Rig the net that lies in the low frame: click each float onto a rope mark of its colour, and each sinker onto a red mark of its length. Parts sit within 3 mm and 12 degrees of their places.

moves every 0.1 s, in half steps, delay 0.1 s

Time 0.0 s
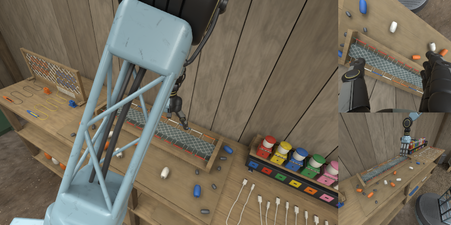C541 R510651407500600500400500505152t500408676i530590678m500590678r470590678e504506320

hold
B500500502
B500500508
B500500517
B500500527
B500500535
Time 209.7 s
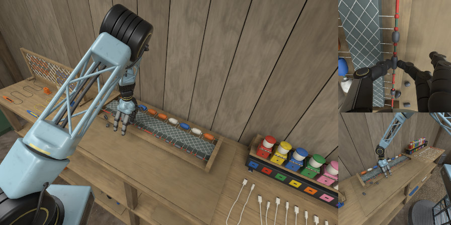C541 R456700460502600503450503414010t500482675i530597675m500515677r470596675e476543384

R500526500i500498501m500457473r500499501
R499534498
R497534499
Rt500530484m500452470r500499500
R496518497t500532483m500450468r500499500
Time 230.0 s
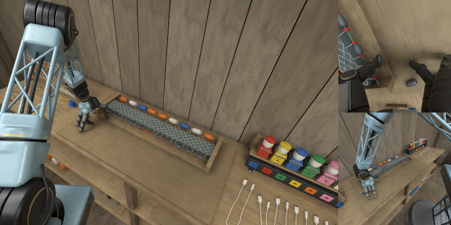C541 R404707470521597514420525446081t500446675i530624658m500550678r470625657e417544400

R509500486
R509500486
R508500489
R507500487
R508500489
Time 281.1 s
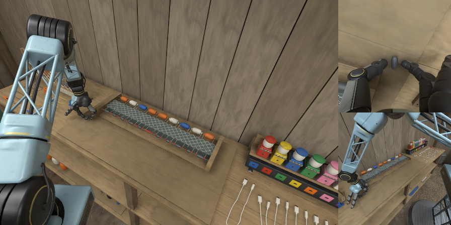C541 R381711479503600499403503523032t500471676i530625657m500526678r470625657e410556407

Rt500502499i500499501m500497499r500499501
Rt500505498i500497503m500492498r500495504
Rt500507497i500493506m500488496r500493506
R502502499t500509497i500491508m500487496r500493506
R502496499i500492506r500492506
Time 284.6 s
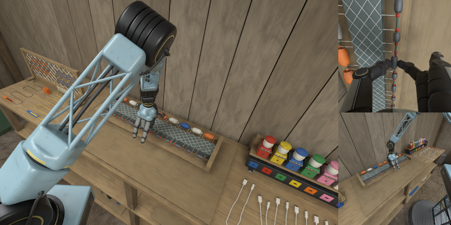C541 R486694444501600503449503414013t500480675i530603674m500516677r470596676e490537367

R496520497t500534481i500506496m500451466r500502499
R500522500i500502499r500499500
R500526500t500533482i500499500m500452467r500497502
R500526500t500532483m500453468r500497501
R500526500
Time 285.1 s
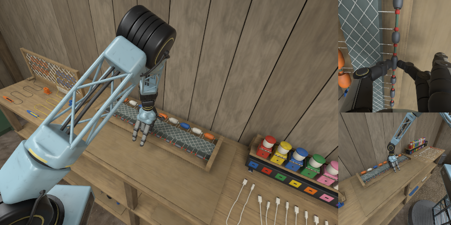C541 R485700444502600504450504413010t500482674i530605672m500515677r470597676e490540369

R499534498t500533482i500503498m500452467r500498501
R499536498
R499532498
R499516498
R499502498
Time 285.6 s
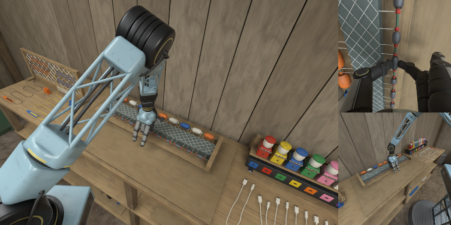C541 R486700444502600504450505413010t500483673i530604673m500516676r470595676e490540370

R499496498
R499494498498500501500
hold
Rm500453470
Rt500528485m500460475r500501499
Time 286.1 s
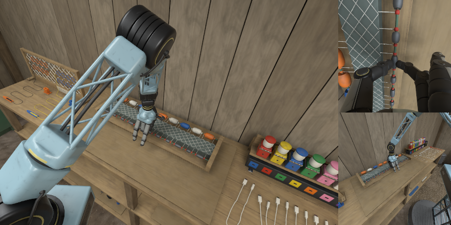C541 R485698444502600503450504413000t500490671i530604673m500512676r470595676e490539369

Rt500517491i500505497m500464478r500502499
Rt500515493m500467481r500503498
R500510500t500498501i500509493m500486493r500509495
Rt500464507i500508494m500526504r500517490
R500506500t500444506i500516488m500555503r500522486
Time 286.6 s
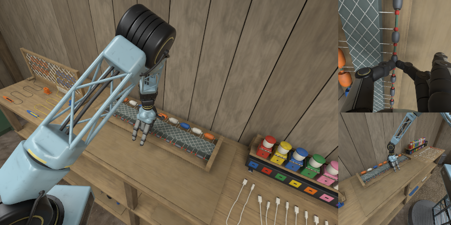C541 R485698444502600503450504413005t500485673i530609670m500513675r470604671e490539369

R503496501t500449504i500516487m500562502r500520486
R500476500t500460498m500540498r500513490
R503460505t500459497i500508493m500515498
R500436500t500483497i500505496
R498406496t500495499i500504496
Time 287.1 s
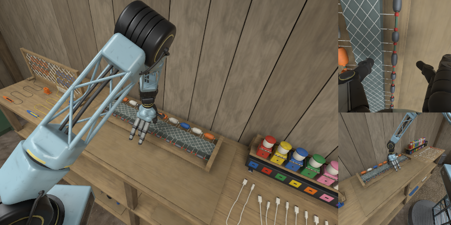C541 R485691444502600503450504413123t500425676i530624658m500571678r470624657e489534365

R491388484t500502500i500501499
R482386471
R469400446
R454420423
R441452404
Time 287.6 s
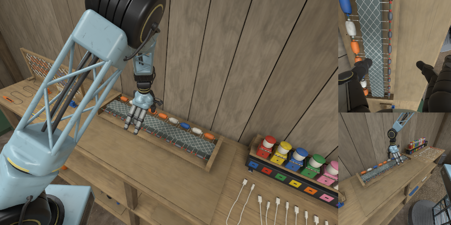C541 R479665433502600504450504413121t500427675i530625657m500571678r470624657e480515346

R436480394
R440496398
R447500410
R461502432
R474502457
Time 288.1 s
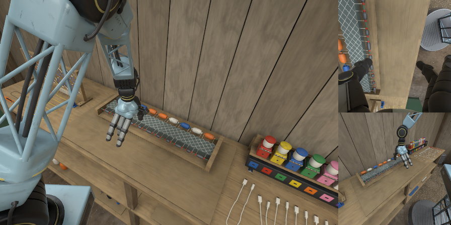C541 R465662409502600504450505413121t500427675i530625657m500571678r470624657e467503333

R489502479
R495500491
R498500496
R499500498
hold
hold
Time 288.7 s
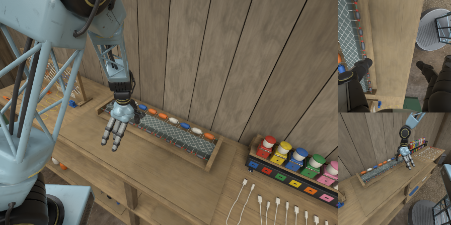C541 R464662407502600503450504413121t500427675i530625657m500571678r470624657e466502332

R508500514t500503501m500497500
R516500530t500507501m500494500
R526500543t500510500m500491500
R530500547t500510500m500489500
R529500550m500489500
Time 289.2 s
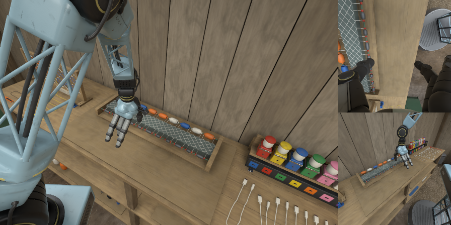C541 R468662414501600503450503413104t500435676i530625657m500562678r470624657e471506335

R530500552t500506500m500489500
R530500552t500505500m500489500
R531500549t500507500m500488500
R529504550t500508500m500488500
R529508550t500509500m500488500
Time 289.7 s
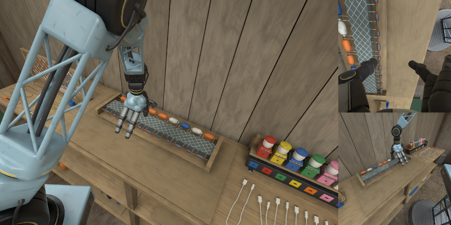C541 R476662428501600503450503413078t500444676i530625657m500545678r470624657e478512342

R527516547t500508500m500488500
R527524545t500509500m500488500
R524534540t500510500m500488500
R519540535t500512500m500494500
R517546527t500512500m500495500
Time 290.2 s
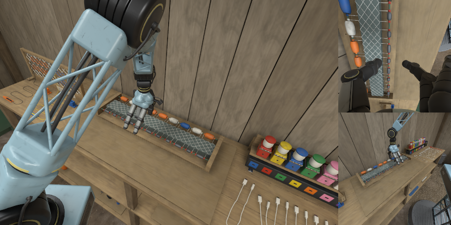C541 R483669439501600503450503413048t500457676i530625657m500528678r470624657e484521352

R515550524t500512500m500497500
R510554519t500512500
R508556514t500505499i500499501m500492498r500500501
R505556509t500514495i500496504m500476491r500496504
R503556505t500502500i500500499m500501500r500501500
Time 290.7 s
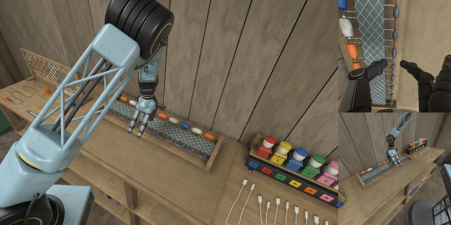C541 R485682443501600503450503413029t500470676i530624657m500522677r470624657e488529359

R502552504t500502501i500501499r500501499
R501544502t500498502i500504497m500513504
R501528502
R500512500i500502498r500503497
R500504500
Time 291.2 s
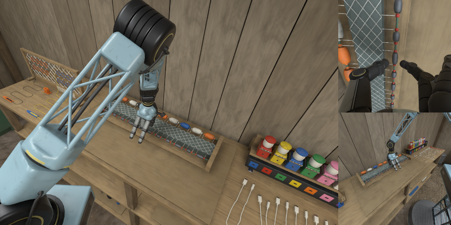C541 R486693444501600503450503413029t500473676i530625657m500525678r470622660e490536366

hold
R500500500
hold
R499502498
R499512498
R500524500
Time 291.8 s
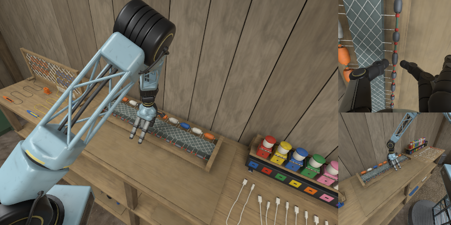C541 R486693444502600503450504413029t500473676i530625657m500525678r470622659e490536366

R498532501
R498532501
R499522498
R502510499
R500502500
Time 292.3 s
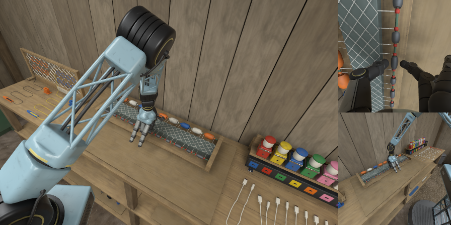C541 R486701444502600503450503413029t500473676i530625657m500525678r470622659e490540370

hold
hold
hold
Rt500503500m500497500r500503497
Rt500507500m500494500
Rt500510500m500491500
